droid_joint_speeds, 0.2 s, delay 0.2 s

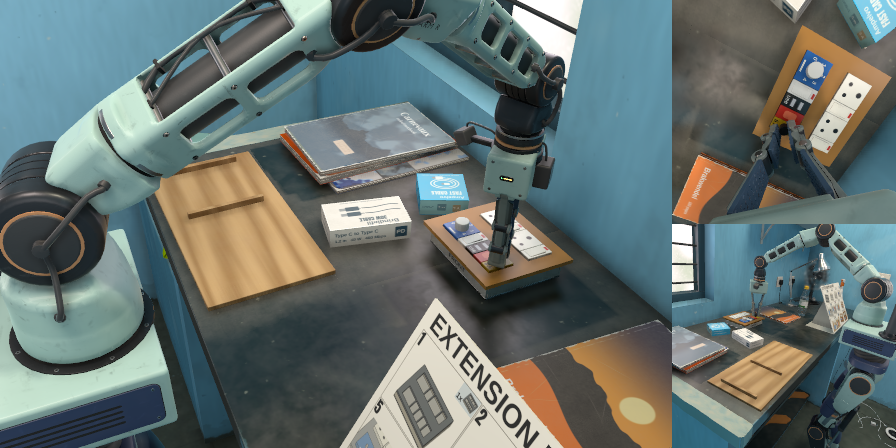R joints 13 53 29 79 -28 55 -110, 618 49 71, 0 0 -100, 75 67 0, 15. Torso joints 436. Base. Camera 63 -614 705, 32 75 -58, 92 -40 0

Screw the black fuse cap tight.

[-0.08, -0.03, -0.14, 0.00, 0.13, -0.03, 0.52, 0.93, 0.000, 0.000, 0.000, 0.00]
